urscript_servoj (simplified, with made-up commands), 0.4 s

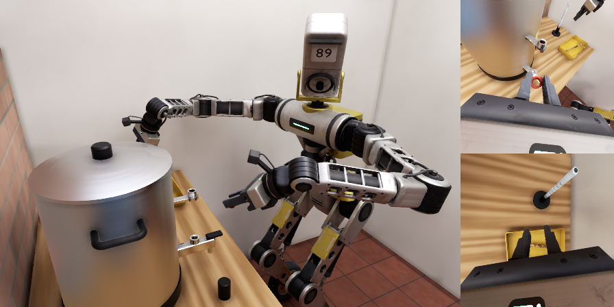R joints 89 44 -75 77 -121 96 23, 593 -349 212, 33 -32 -89, 2 -94 35, 28. L joints 86 62 -76 97 -60 51 -36, 532 179 266, 39 -74 -55, -89 -47 0, 22. Torso joints 299. Base. Camera 933 767 702, -51 -76 -40, -83 56 0
right: servoj([1.5456, 0.7732, -1.3114, 1.3493, -2.1108, 1.6691, 0.4027])
right: rq_move(191)
left: servoj([1.5062, 1.0860, -1.3292, 1.6921, -1.0543, 0.8920, -0.6296])
left: rq_move(204)
set_torso([0.299])
set_base([0.000, 0.000, 0.0000])

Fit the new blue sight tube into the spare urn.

right: servoj([1.5429, 0.7499, -1.2931, 1.2981, -2.2769, 1.6054, 0.7460])
right: rq_move(173)
left: rq_move(216)
set_base([0.000, 0.000, 0.0001])
